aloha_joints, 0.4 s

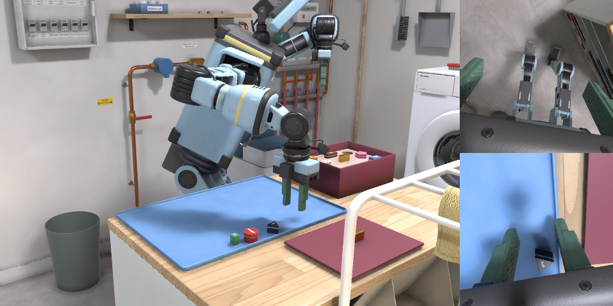R joints 95 111 -84 99 -84 76 -64, 258 -666 65, 0 0 -100, 78 -62 0, 40. L joints 139 38 -82 125 -62 97 -90, 342 129 271, 0 0 -100, 0 -100 0, 110. Torso joints 419. Base. Camera 267 -1805 535, -15 95 -29, 99 15 0
[2.422, 0.658, -1.433, 2.178, -1.080, 1.692, -1.568, 1.00, 1.654, 1.944, -1.471, 1.731, -1.475, 1.318, -1.116, 0.36, 0.419, 0.000, 0.000, 0.000]

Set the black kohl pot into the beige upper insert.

[2.422, 0.659, -1.433, 2.178, -1.080, 1.692, -1.568, 1.00, 1.635, 1.990, -1.541, 1.594, -1.419, 1.248, -1.291, 0.36, 0.419, 0.000, 0.000, 0.000]
